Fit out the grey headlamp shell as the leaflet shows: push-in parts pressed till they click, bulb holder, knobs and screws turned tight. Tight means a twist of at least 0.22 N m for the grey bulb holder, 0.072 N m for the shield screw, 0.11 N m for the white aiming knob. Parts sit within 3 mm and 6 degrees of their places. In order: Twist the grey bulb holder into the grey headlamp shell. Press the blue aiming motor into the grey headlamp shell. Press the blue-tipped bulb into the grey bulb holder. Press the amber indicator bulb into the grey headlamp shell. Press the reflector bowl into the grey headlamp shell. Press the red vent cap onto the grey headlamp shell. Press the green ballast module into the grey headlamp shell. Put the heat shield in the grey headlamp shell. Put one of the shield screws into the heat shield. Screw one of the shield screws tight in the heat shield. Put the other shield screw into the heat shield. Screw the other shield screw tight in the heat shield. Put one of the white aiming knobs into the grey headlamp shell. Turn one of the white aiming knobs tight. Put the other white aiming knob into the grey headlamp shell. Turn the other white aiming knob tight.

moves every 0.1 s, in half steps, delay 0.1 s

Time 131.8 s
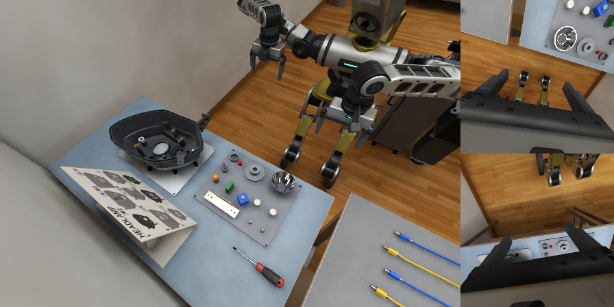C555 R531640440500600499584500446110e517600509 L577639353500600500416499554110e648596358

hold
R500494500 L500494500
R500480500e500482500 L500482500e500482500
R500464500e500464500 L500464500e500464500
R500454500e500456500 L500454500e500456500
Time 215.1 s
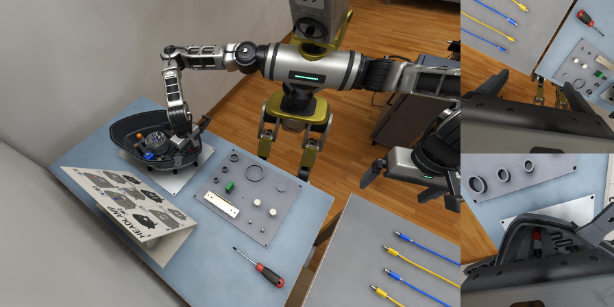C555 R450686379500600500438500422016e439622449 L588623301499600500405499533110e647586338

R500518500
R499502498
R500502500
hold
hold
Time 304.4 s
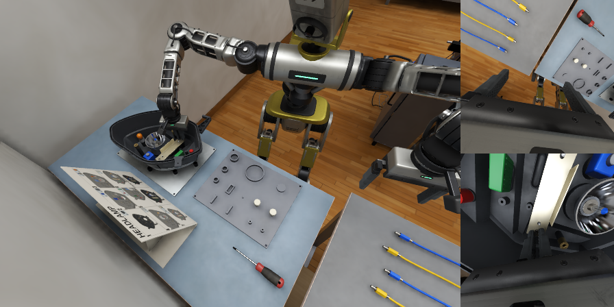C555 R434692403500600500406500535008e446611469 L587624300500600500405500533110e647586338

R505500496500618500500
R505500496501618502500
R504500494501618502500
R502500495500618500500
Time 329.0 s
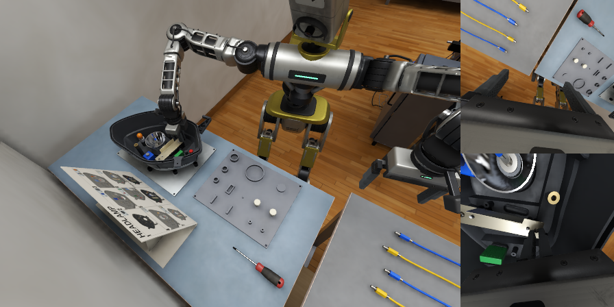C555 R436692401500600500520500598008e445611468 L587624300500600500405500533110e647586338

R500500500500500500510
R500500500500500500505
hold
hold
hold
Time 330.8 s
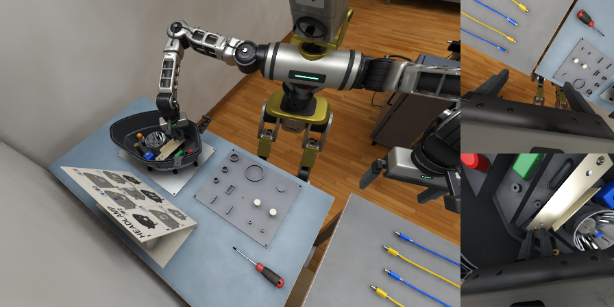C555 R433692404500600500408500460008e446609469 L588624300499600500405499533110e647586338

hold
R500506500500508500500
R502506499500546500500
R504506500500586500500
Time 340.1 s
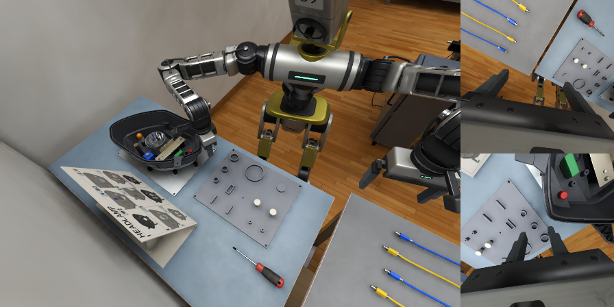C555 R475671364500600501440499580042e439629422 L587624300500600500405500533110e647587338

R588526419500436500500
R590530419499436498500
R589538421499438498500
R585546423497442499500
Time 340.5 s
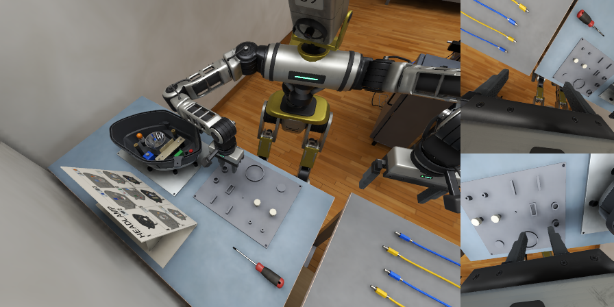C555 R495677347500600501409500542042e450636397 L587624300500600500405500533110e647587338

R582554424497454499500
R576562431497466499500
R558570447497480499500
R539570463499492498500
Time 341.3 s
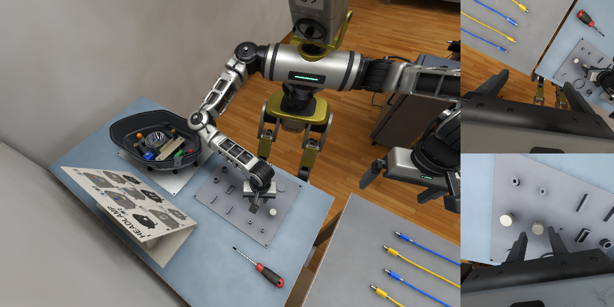C555 R517700327499600500400499508042e468645381 L587624300500600500405500533110e647587338

R498508501
hold
hold
hold
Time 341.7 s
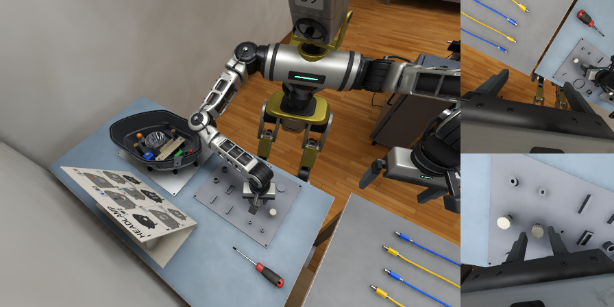C555 R516702327500600500400500508042e468646381 L587624300500600500405500533110e647587338

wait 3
R500514504
R500528506
R500526504
R501518502
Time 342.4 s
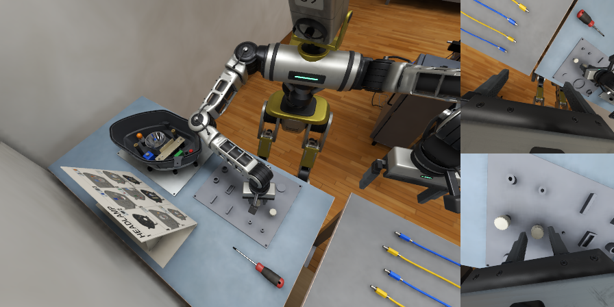C555 R516705328500600500400500509042e468648382 L587624300500600500405500533110e647587338

hold
R500502500
R499500498500500500460
R500500500500500500460
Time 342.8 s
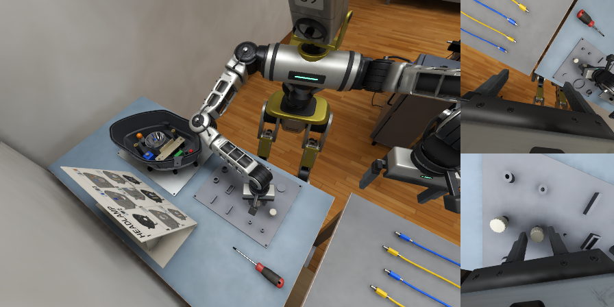C555 R516707328500600500400500508040e469648382 L587624300500600500405500533110e647587338

R500500500500500500475
hold
hold
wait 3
R500488500
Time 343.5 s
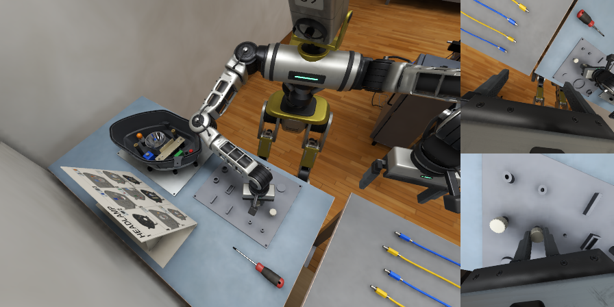C555 R516707328500600500400500508023e469648382 L587624300500600500405500533110e647587338

R500474500
R496452501
R488432507500498500500
R465414516500494500500
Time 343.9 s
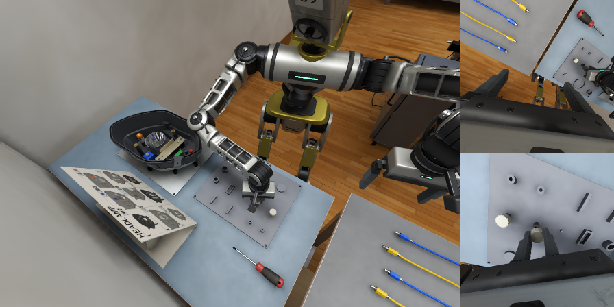C555 R515697329500600500400500508023e466644382 L587624300500600500405500533110e647587338

R444406527502490499500
R425414539502482499500
R411428546502472499500
R403438549502464499500
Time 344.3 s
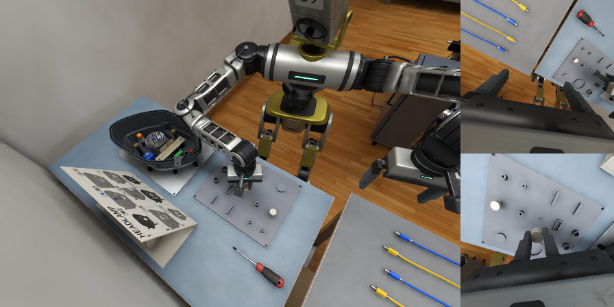C555 R500678337500600500400500494023e453635391 L587624300499600500405499533110e647587338

R400446551502460499500
R396456552500456500500
R392464554500454500500
R390468555502452499500
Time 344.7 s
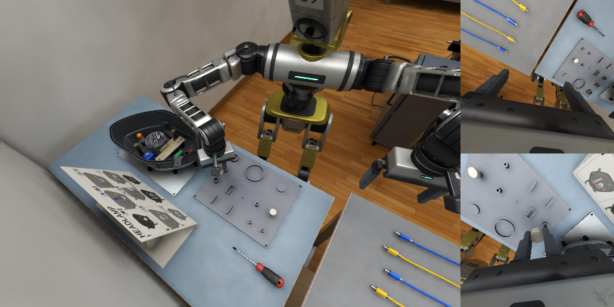C555 R477668348500600499407500462023e442628410 L587624300499600500405499533110e647587338

R392472554503452501500
R390478555501452502500
R390484555500452500500
R389488555500452500500
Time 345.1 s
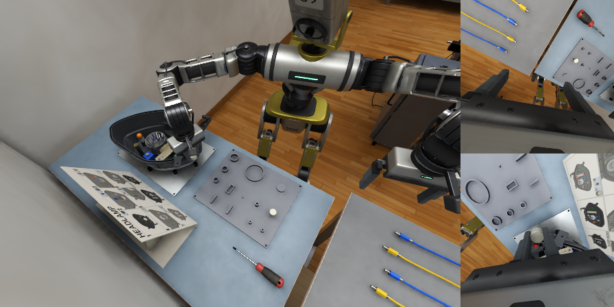C555 R452663360500600500427500432023e438623429 L587624300499600500405499533110e647587338

R389490555500452500500
R389494555500454500500
R389498555500452500500
R389500555501452502500
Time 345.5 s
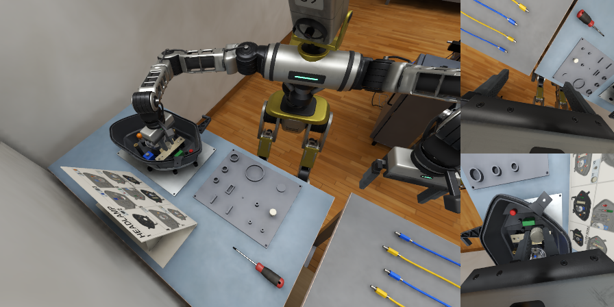C555 R428662373501600500456500410023e438620443 L587624300499600500405499533110e647587338

R390502555501454502500
R390508555500458500500
R390516555500464500500
R392528554501472502500
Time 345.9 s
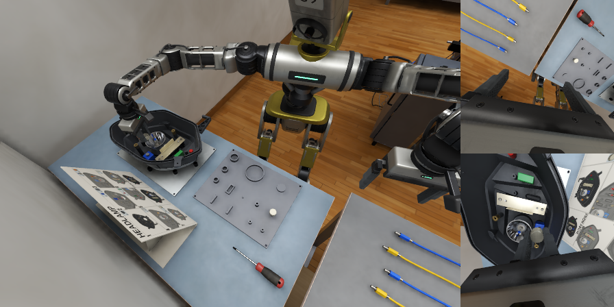C555 R403663385501600500485500401023e438620447 L587624300499600500405499533110e647587338

R398540552499480503500
R416552542501488502500e497504482
R438558529501492502500
R465550514
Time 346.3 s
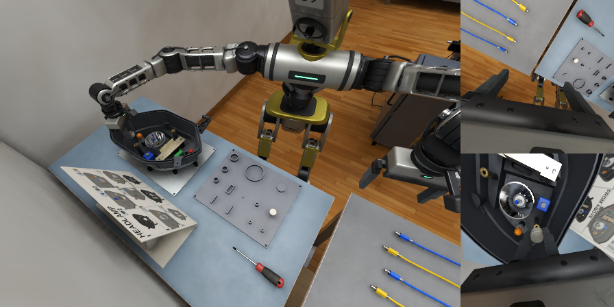C555 R385674395501600500496500400023e438621443 L587623300500600500405500533110e647586338

R488540503
R499526498
R502516499
hold
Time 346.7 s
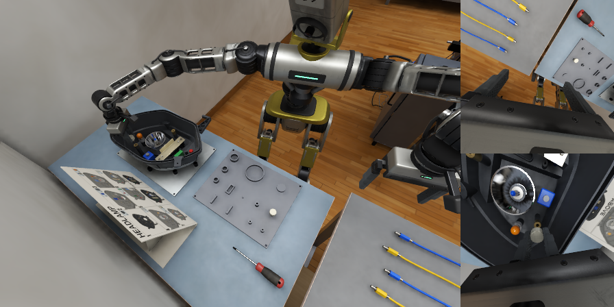C555 R383680395500600500496500400023e438622442 L587624300500600500405500533110e647586338

hold
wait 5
R499502498
R497506499
R498510501
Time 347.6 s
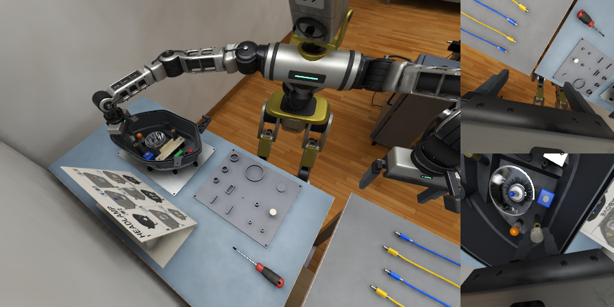C555 R383681395500600500496500400023e438623442 L587624300500600500405500533110e647586338

R500512500
R500510500
R498510501
R500510500
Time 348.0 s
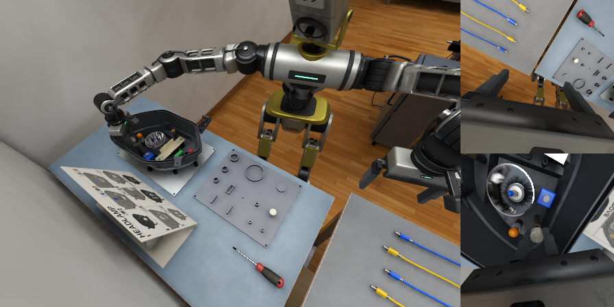C555 R383683395500600500496500400023e438623441 L587624300500600500405500533110e647586338

R500510500
R500510500
R500510500
R500510500
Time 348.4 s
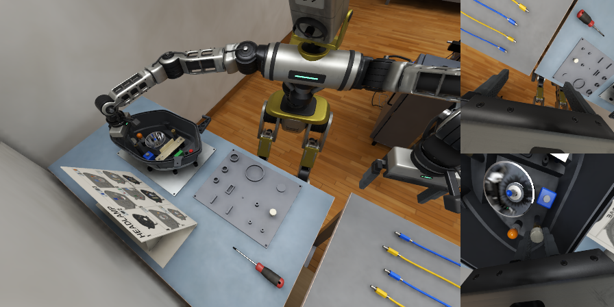C555 R383685395500600500496500400023e438624441 L587624300500600500405500533110e647586338

R500510500
R500510500
R500510500
R500510500
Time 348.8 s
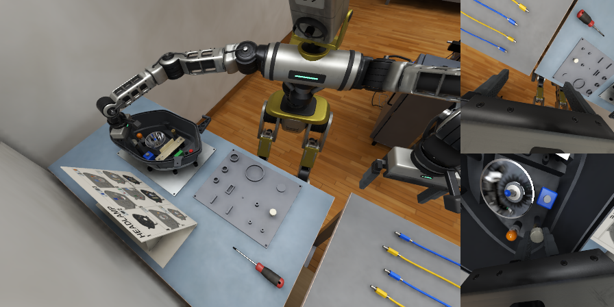C555 R383688395500600500496500400023e438624441 L587624300500600500405500533110e647586338

R500510500
hold
R500502500
hold
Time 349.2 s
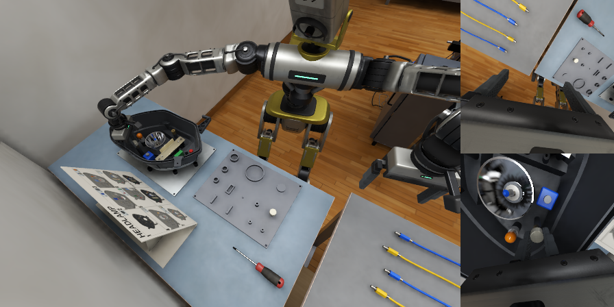C555 R383689395500600500496500400023e438625441 L587624300500600500405500533110e647586338

hold
hold
hold
R500500500500548500500
R500500500500598500500
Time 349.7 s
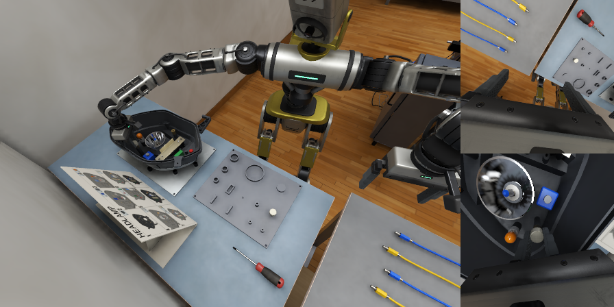C555 R383689395500600500492500400023e438625441 L587624300500600500405500533110e647586338

R499500498502614499500
R499500498500614500500
R499498498500614500500
R499498498500614500500
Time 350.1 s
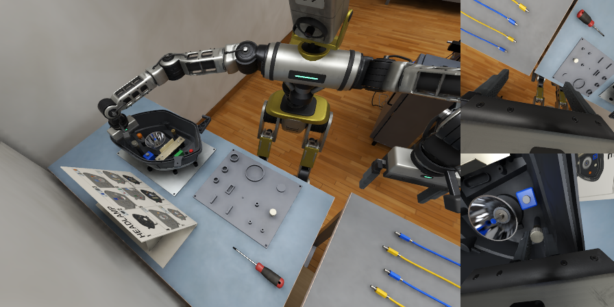C555 R383689395500600500419500441023e438625441 L587624300500600500405500533110e647586338

R499498498501614502500
R499498498503614501500
R499498498500614500500
R499498498500614500500
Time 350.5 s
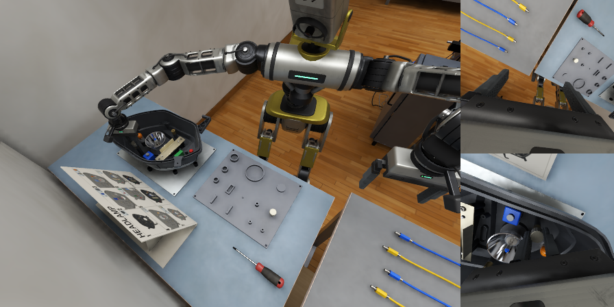C555 R383689395500600500403500524023e438625441 L587624300500600500405500533110e647586338

R499498498501616502500
R499498498501616502500
R499498498501614502500
R497498499501614502500
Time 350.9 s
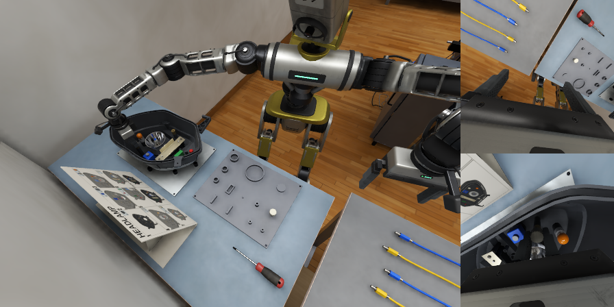C555 R383689395501600500456500590023e438626441 L587624300500600500405500533110e647586338

R497498499501614502500e497494497
R497498499503614501500
R497498499503614501500
R497498499503614501500
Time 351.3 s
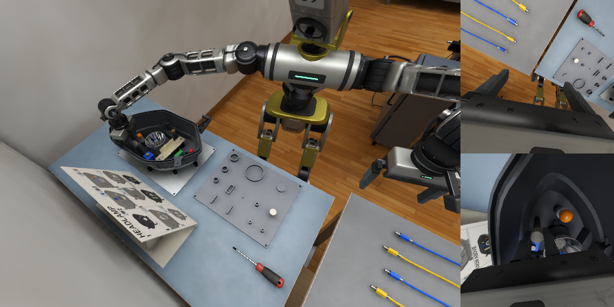C555 R383689395501600499540500592023e438625441 L587624300500600500405500533110e647586338

R498498501503616501500
R498498501503616501500
R498498501503614501500
R498498501503614501500
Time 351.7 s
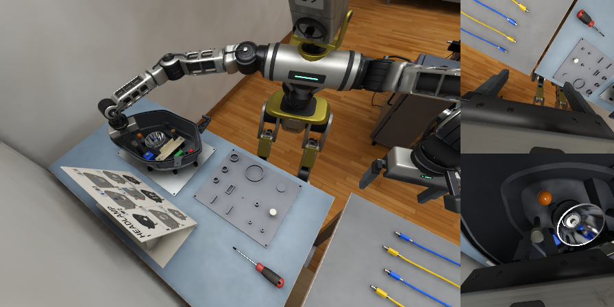C555 R383689395500600500596500528023e438625441 L587624300500600500405500533110e647586338

R500498500500614500500
R500498500500598500510
R500498500500518500507
R500498500500430500500
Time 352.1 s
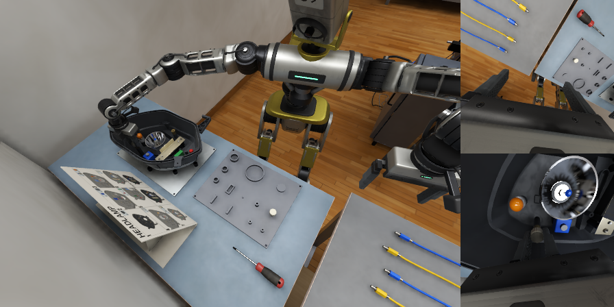C555 R383689395500600499591500458033e438625441 L587624300500600500405500533110e647586338

R500500500500390500500
R500502500500382500500
R501500502500382500500
R500500500500382500500
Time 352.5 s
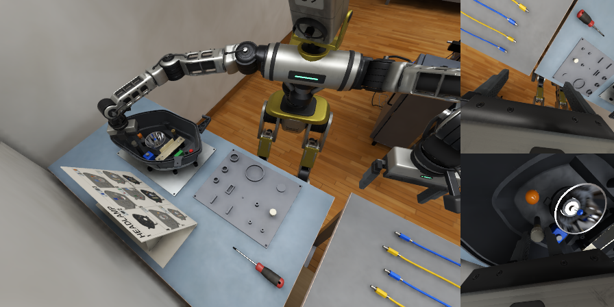C555 R383689395500600500593500537030e438625441 L587624300500600500405500533110e647586338

R500500500500384500500
R500500500500384500500
R500500500500382500500
R500500500500382500500e497492497
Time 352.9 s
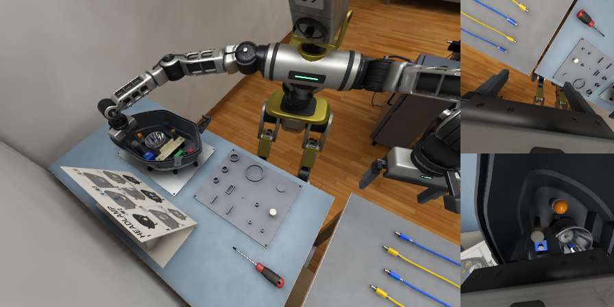C555 R383689395500600500530500595030e438626441 L587624300500600500405500533110e647586338

R500500500500382500500
R498498501500384500500
R500500500499384498500
R500500500499382498500
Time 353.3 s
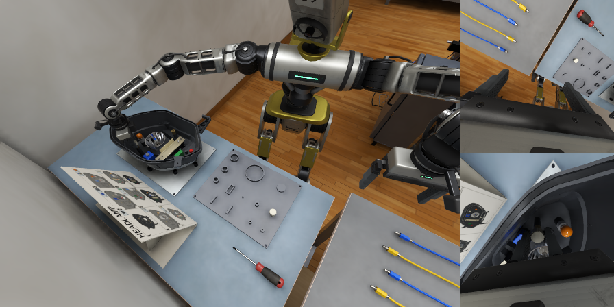C555 R383689395500600500445500583030e438625440 L587624300500600500405500533110e647586338

R500500500500382500500
R500500500500382500500
R500500500500384500500
R500500500499384498500
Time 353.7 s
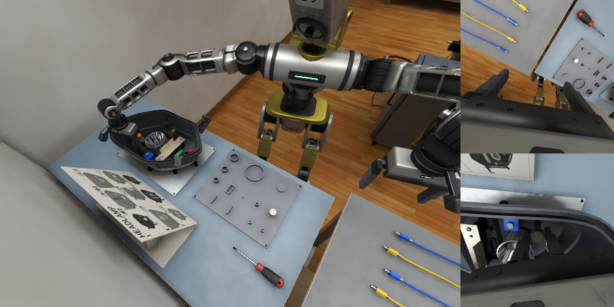C555 R383689395500600500400500509030e438625441 L587624300500600500405500533110e647586338

R500500500499382498500
R500502500500382500500
R500500500500382500500
R500500500499384498500
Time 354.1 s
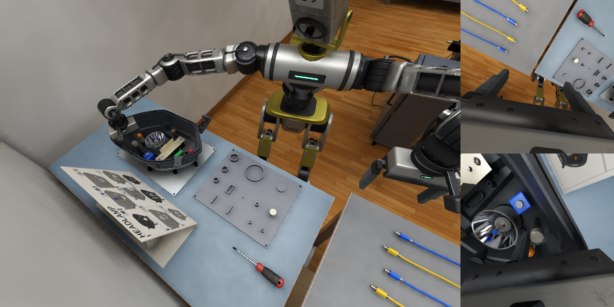C555 R383689395500600500431500428030e438625441 L587624300500600500405500533110e647586338

R500500500499384498500
R500500500500382500500
R500500500500382500500
R500500500500400500470
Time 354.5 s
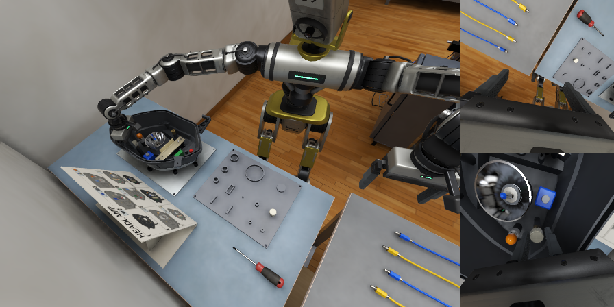C555 R383689395500600500512500401030e438625441 L587624300500600500405500533110e647586338

R500500500500482500500
R500500500500570500500
R500500500500610500500
R500500500500618500500
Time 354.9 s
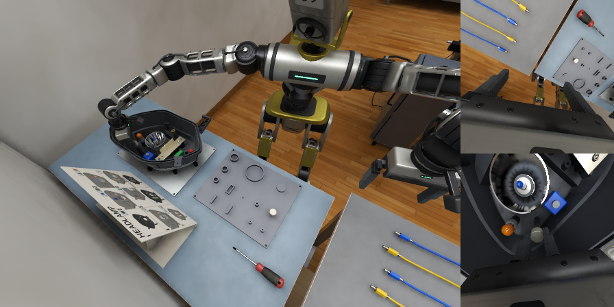C555 R383689395500600500506500400023e438625441 L587624300500600500405500533110e647586338

R500500500500618500500
R500500500500616500500e500496500
R499500498501616502500
R499500498501618502500
